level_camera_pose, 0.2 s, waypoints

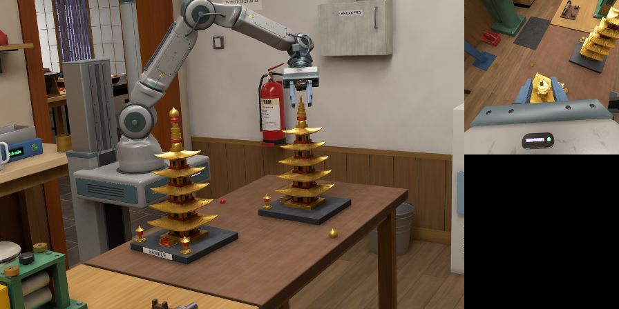R 194 283 1910, -8 71 -70, -99 1 12, 38. Base. Camera 631, -1 22 98, 100 6 0
R548571728492571430401501512038 B500500500

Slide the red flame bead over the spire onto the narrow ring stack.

R549568732
